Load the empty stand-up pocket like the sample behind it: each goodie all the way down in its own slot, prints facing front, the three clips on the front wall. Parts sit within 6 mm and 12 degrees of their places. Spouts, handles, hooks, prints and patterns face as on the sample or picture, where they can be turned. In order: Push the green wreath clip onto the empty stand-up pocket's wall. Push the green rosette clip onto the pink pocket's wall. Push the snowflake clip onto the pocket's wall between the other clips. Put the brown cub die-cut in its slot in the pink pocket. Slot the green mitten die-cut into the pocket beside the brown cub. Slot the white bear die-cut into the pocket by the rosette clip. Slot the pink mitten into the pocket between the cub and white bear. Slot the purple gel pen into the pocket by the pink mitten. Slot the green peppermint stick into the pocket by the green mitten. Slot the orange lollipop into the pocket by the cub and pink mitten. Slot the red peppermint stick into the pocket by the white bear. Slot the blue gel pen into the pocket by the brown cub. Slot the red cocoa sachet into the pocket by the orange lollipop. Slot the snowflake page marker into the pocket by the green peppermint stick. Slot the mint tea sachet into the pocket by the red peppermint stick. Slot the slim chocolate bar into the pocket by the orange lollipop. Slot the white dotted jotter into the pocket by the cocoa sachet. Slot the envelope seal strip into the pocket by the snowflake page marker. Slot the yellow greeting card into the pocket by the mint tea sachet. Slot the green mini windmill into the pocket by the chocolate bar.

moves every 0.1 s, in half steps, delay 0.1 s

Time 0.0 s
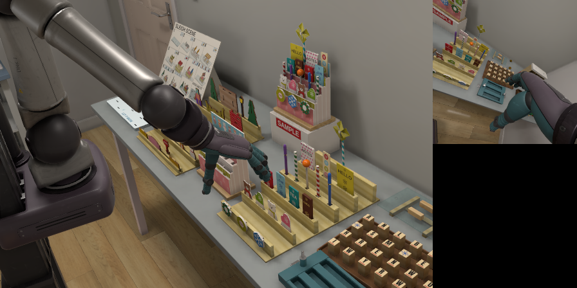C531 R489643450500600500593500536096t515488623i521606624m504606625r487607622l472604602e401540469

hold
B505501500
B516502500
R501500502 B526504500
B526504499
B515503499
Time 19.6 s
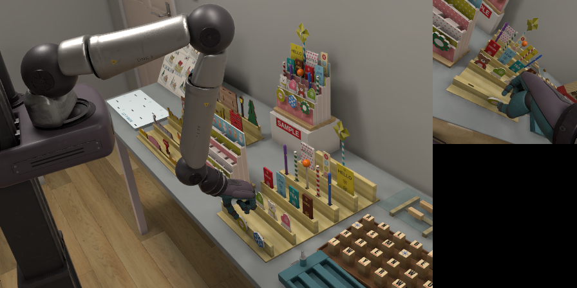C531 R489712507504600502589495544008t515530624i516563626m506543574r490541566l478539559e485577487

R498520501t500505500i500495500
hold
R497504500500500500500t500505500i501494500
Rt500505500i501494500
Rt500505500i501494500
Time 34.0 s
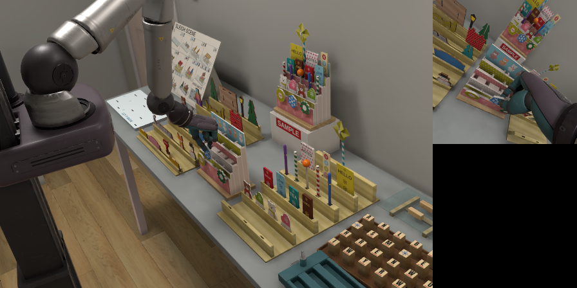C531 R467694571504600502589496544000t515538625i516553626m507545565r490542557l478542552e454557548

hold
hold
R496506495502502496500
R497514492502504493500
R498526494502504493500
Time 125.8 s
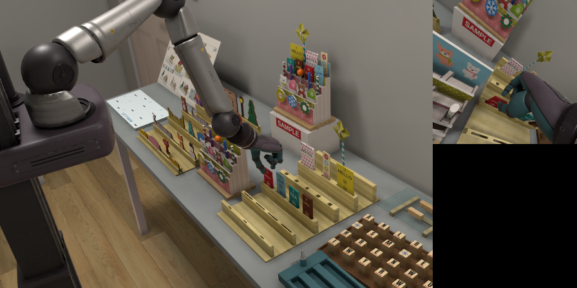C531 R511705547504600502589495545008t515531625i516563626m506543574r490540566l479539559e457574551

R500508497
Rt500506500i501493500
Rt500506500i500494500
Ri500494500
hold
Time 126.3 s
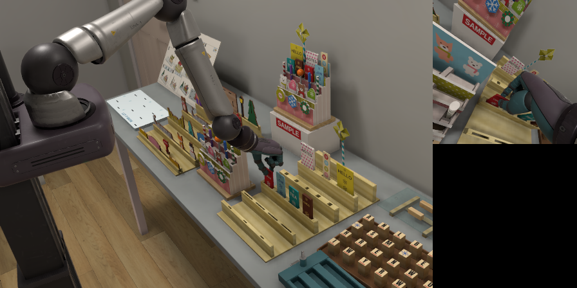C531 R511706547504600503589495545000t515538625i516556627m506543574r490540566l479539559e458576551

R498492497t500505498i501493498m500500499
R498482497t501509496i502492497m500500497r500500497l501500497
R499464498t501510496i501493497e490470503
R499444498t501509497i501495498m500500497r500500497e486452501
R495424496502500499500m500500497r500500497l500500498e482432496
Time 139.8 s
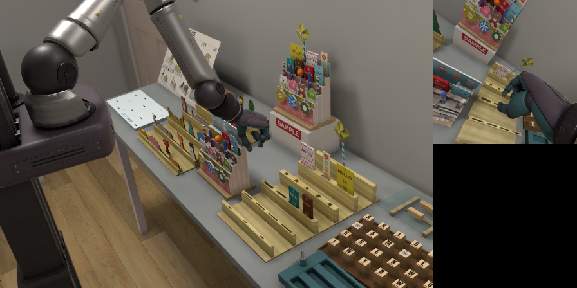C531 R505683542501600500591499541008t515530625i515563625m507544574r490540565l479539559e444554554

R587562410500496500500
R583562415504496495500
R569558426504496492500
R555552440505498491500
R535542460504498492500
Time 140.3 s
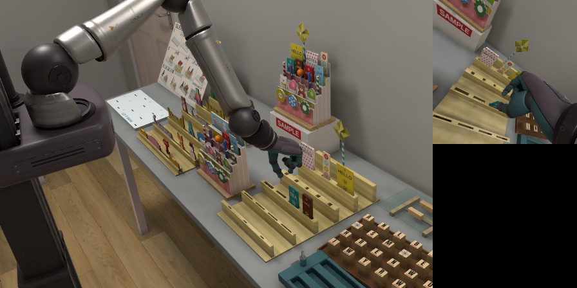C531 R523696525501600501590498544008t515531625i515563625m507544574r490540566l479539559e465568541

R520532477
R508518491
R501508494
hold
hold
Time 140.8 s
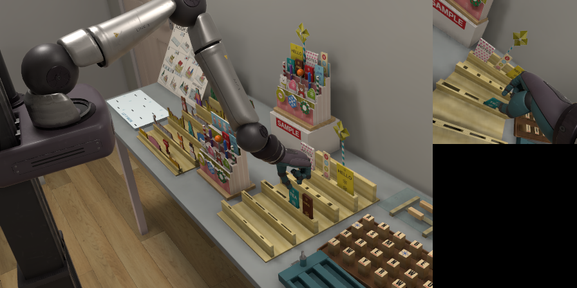C531 R527701521504600502589495545008t515531625i515563625m507544574r490540566l479539559e470576537

R498514497502500499500
R496526495t500505500i500495500
R496530495e502532503
R498522497t500505500i500495500
R499512498t500505500i501495500
Rt500505500i501495500
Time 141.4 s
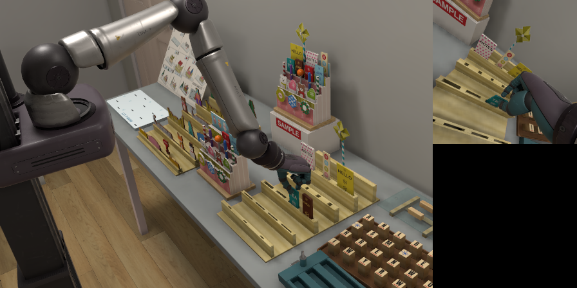C531 R526706520505600503589495545001t515536625i516559626m507544574r490540566l479539559e470581537

Rt500505500i501495500
R498498497t500503500i500496500
R498488497t501505498i501495498m500500499r500500499l500500499
R498474497t501506497i501494497m500500497r500500497l501500497
R499454498t501509497i502491497
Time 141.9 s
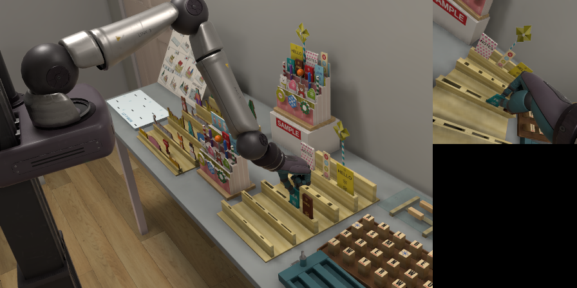C531 R526706520505600503589494545000t515539625i516555626m507544574r490540566l479539559e471581537

R496434501i501492498m500500497r500500497l501500497
R480418510502500499500m500500497r500500497
R463406524502500496500m500500497l500501498e458416527
R444400538505500494500e441412541
R432400550504500492500m500500498r500501498l500501499
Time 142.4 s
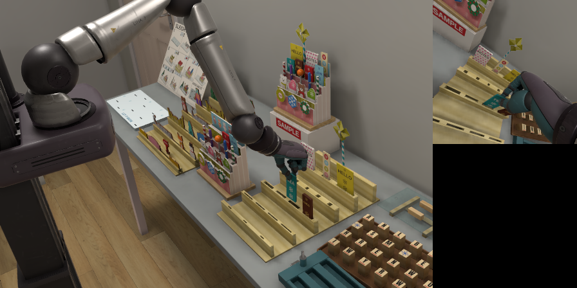C531 R524693522506600503589493544000t515540625i516554626m507544569r490540561l479539555e467568539

R428402558505500494500
R425406563504500495500
R425412570504500495500
R423418577
R424428584e390426527
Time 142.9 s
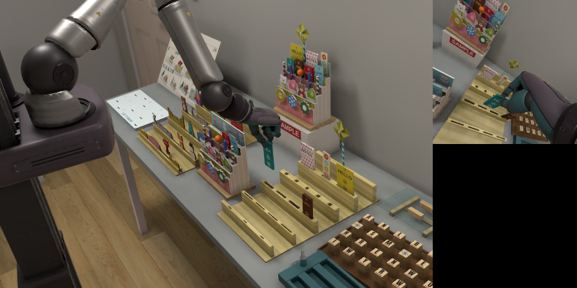C531 R510672534511599506589487544000t515540625i516554626m507544567r490541559l479540554e450549547

R422434588502500499500
R424446594
R423456600500500500500
R424470604500500503500
R425482609498500504500e390486522
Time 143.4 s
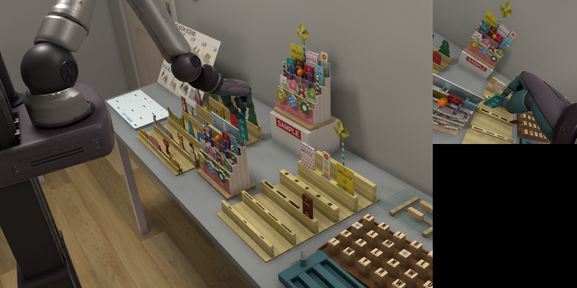C531 R494659554512599507589486544000t515540625i516554626m507544567r490541559l479540554e426535552

R426498610496500505500e398504528
R429512611496500505500e405520533
R432528608498500507500e418534538
R436538600498500507500
R447542584498500507500
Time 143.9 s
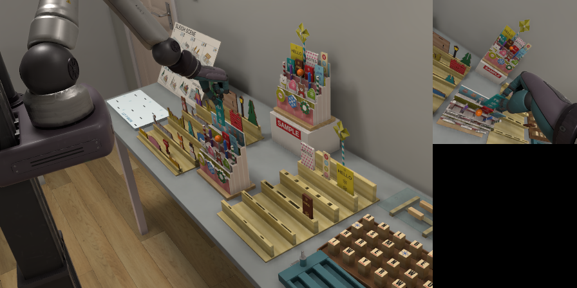C531 R478659578509599505589490544000t515540625i516554626m507544567r490541559l479540554e405535558

R456542567496500505500
R470534543
R481526525
R491514512
R497506502501500502500
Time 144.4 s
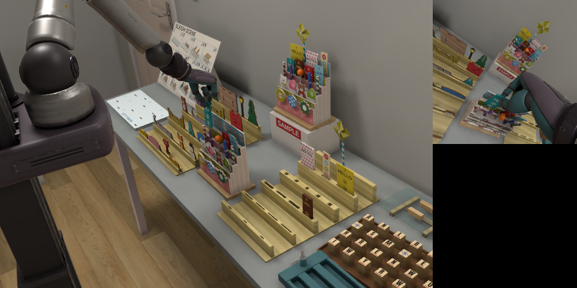C531 R470667592505600503589494544000t515540625i516554626m507544567r490541559l479540554e396544564

hold
hold
hold
hold
R495506496501502494500
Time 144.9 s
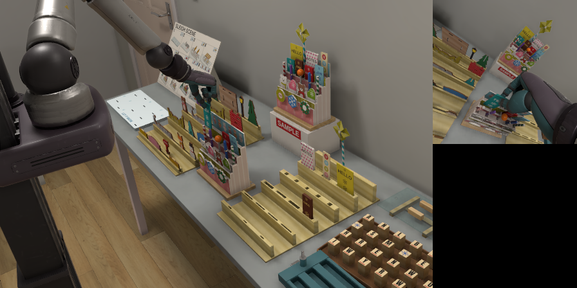C531 R469668592505600503590494544000t515540625i516554626m507544567r490541559l479540554e396545564

R494512495503504488500
R495522496
R501528502504502492500
R508534501
R512534503
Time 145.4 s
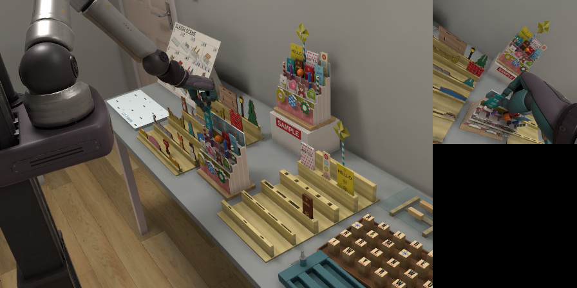C531 R469672592510599504590489542000t515540625i516554626m507544567r490541559l479540554e390552567

R508530501
R502526499
hold
hold
hold
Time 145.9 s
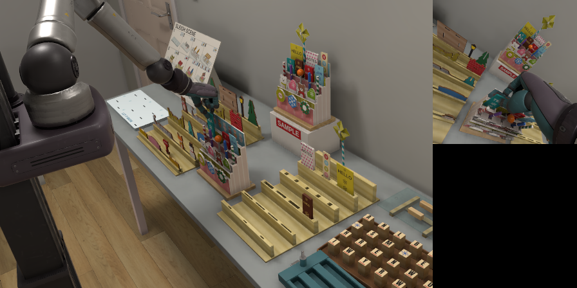C531 R470678593510599505590489542000t515540625i516554626m507544567r490541559l479540554e391558570

hold
R496512495505500491500
R492526493511500481500t501507498i501491497l500500499
R488536491516500472500e391624513
R489534493518500471500e386640503
R492530493515500473500e404626493
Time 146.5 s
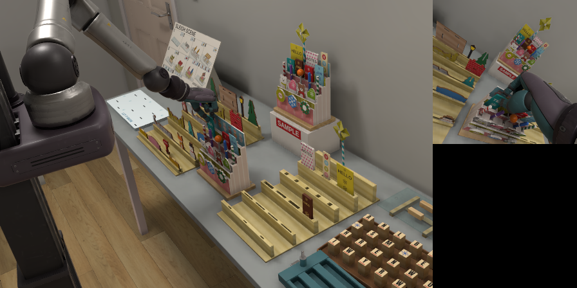C531 R470682593518598509589479541000t515540625i516554626m507544567r490541559l479540554e382568572

R495524494511500481500e431596493
R498516497507500489500e463560491
R499508498504500495500e481528495
Re493510498
hold
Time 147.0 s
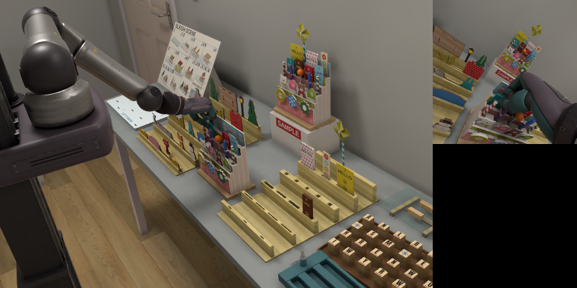C531 R469686592531594517585465539000t515540625i516554626m507544567r490541559l479540553e369586571

hold
hold
R499498496t501504499i501496499
Rt500499500i500499500
R498496494t500498500i500502500
R496492495t500496500i499503500
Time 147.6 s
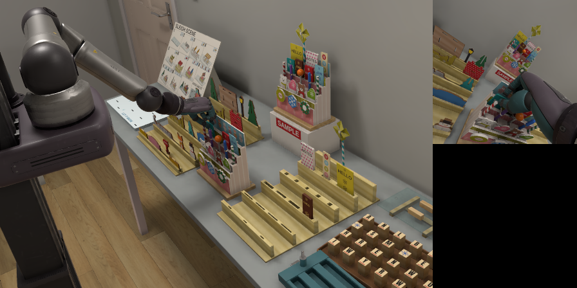C531 R469686592531594517585465539000t515539625i516556627m507544567r490541559l479540553e369586571

R496482495t500492500i499508499m500500502r500500502l500500502
R495470491t500501500i500501499m500500503
R506460472498500504500t500492500i499510498m500500504l500499504
R521456448495500509500t500495499i499507499m500499504r500500502
R543456419492500516500m500499503r499500503l501499503e607400514
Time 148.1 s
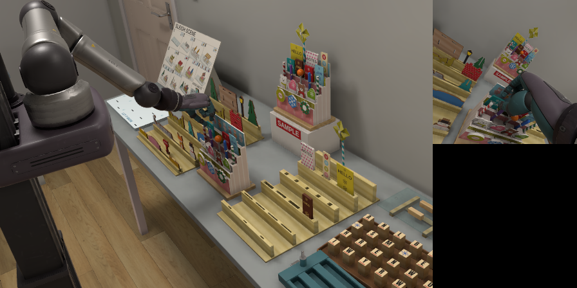C531 R469681590530594516585466540006t515532625i515562625m507544570r490541561l478540556e369582571

R560462398490498520500m499500502l500500502
R572470384489498521500m499500502r500500502l500500502
R578480382489498521500r500500502l500500501
R581490382489498519500m500500501e668446476
R585498384491498517500r500499501e662466468
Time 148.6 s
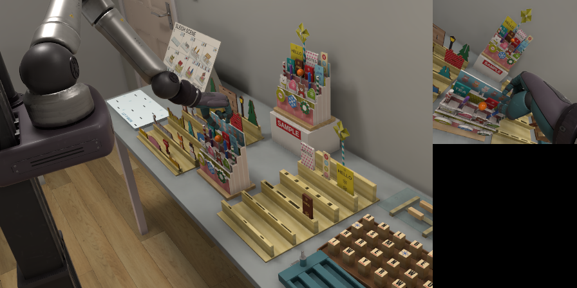C531 R482675568517598509589481542011t515529624i515566625m506543574r490541565l478539559e398562572

R587508384491500515500r500499501e653486462
R590516387493500513500e650500455
R590526390494500512500e640516452
R589532393495498509500e634530447
R590538395496498508500e624544447
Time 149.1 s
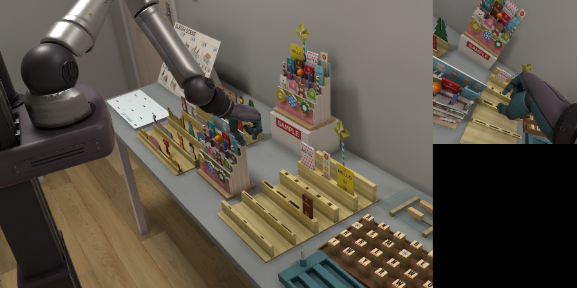C531 R501678545506600503590493544011t515529624i515566625m506543574r490540566l478539559e431559564

R590544397e615554446
R588550399
R588552401
R586554403
R582552406e582572429
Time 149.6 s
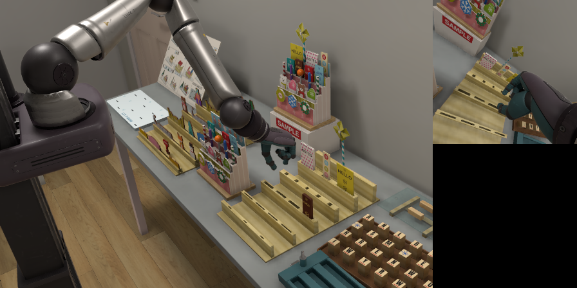C531 R520688524503600502589496544011t515529624i515566625m506543574r490540566l478539559e456570552

R569546416500498497500e565564437
R556540432e550556446
R539528452e535540457
R524522469e520528474
R512512483e510518487
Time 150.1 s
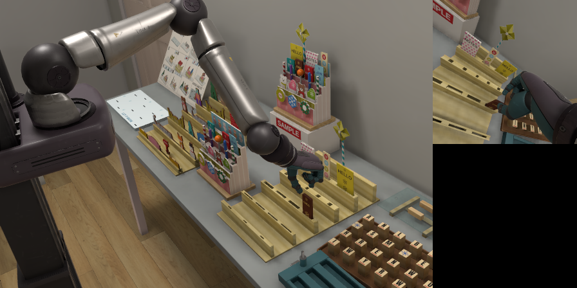C531 R533697509504600502589496545011t515529624i515566625m506543574r490540566l478539559e470582539

hold
R500500497502500499500
hold
hold
hold
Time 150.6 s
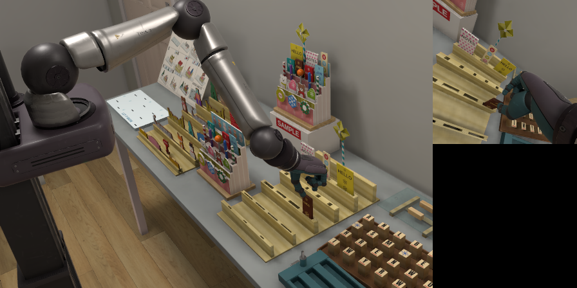C531 R534699508505600502589495545011t515529624i515566625m506543574r490540566l478539559e471584537

hold
hold
R497498500
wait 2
R498514497500502500500
R496528495t500504500i500496500
R495534494
R496524495i500496500
R498512497t500503500i500495500
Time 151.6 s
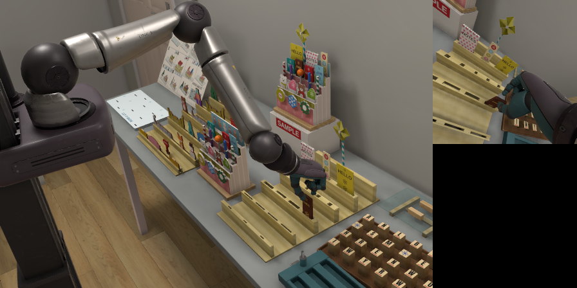C531 R534702507504600502589495545007t515531624i515563625m506543574r490540566l478539559e472587536

R499504498
Rt500503500i500495500
Rt500503500i500495500
Rt500503500i500495500
R499496498t500503501i501495500
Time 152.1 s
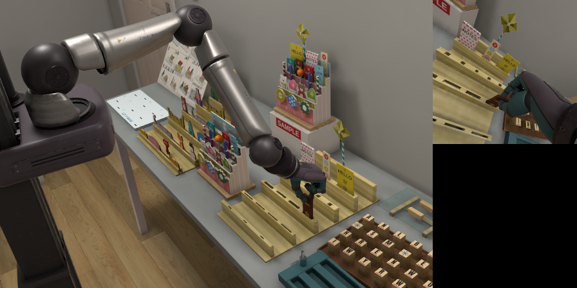C531 R534704507504600502589495544000t515535624i516557626m506543574r490540566l478539559e472588536

R499486498t501500500i500497499
R499474498t501505498i501494497m500500498r500500498l501500499
R499454498t501507497i501493497m500500497r500500497l501500497e493466508
R496436501t500509497i501493498m500500497e487452515
R479422522500500497500t500508498m500500497r500500497l501500497
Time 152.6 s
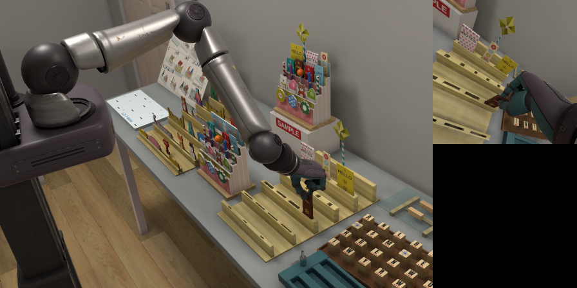C531 R534701507505600502589495544000t515536624i516554625m506543572r490540564l479539558e472585536

R459418545504500495500m500500497r500500497
R440416567505500494500t501507498m500500497l500500498
R429416575505500494500m500500497r500500497l500500498e428420561
R426418580505500494500e417420562
R422420583504500495500m500500497r500501498l500501498e407420559
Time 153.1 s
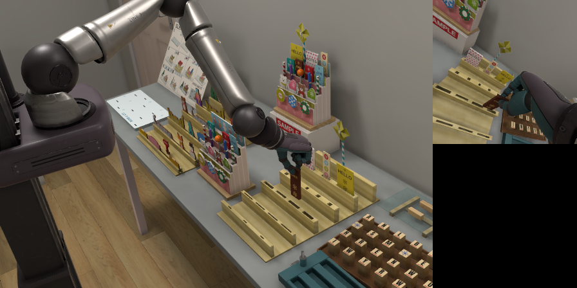C531 R526684517508600504589491544000t515537624i516554626m506544568r490540560l479539555e462570545

R422422583504500495500e401418552
R421422584
R421426584m500501499r500501499l500501499
R421430587502500499500
R420438592e381424516
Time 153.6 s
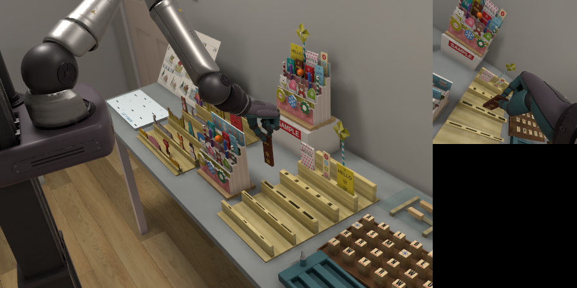C531 R510667535512599506589487544000t515537624i516554626m506544565r490541558l478540553e441552556

R419446595500500500500e377434512
R419456601500500503500e379444507
R420468605498500504500
R422482608496500505500
R423498610496500505500
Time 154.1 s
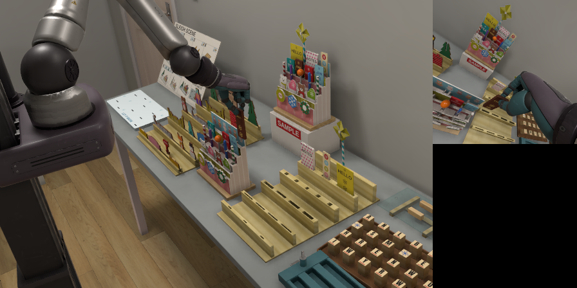C531 R493656556511599506589487544000t515537624i516554626m506545564r490541558l478541552e416538558

R428514609498500507500
R434528604498500507500
R445538588498500507500
R459542567496498505500
R473540541
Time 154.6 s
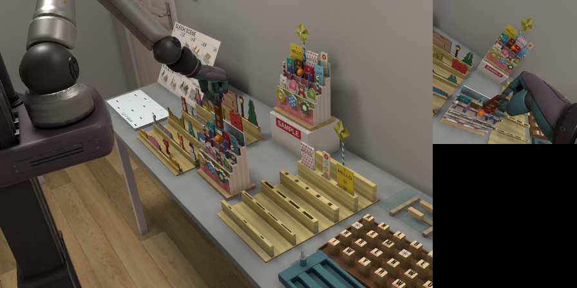C531 R478659579507600504590492544000t515537624i516554626m506545564r490541558l478541552e400539560

R486532521500500503500e489532519
Re493522513
R496508498
R499500496500500500500
hold
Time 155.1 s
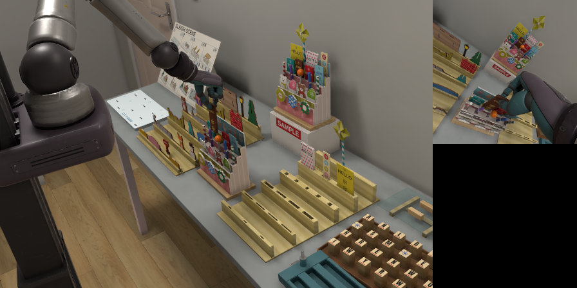C531 R475666584505600503590495544000t515537624i516554626m506545564r490541558l478541552e398544564

R500498497
hold
R498502497503502498500
R495508494505506491500
R497518492507506489500
